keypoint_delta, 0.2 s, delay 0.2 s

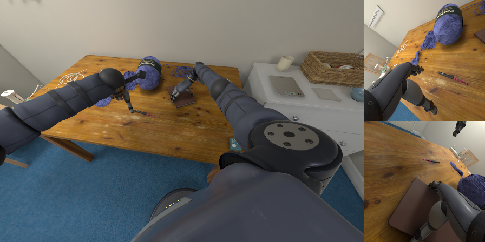R 7 580 627, -1 100 0, -93 -1 -37, 96, tips 15 -34 109, 22 123 113, 4 122 115, -12 123 112, -28 113 96. L -265 421 421, 0 100 0, 58 0 -81, 96, tips 15 12 123, 21 -106 124, 4 -106 125, -13 -107 122, -28 -104 102. Head -35 53. Camera 586, 0 80 60, 100 0 0

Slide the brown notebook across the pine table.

R500502463500502490494499506t500506504i500495503m500498501r500499499l500500500 L501500500 E500500
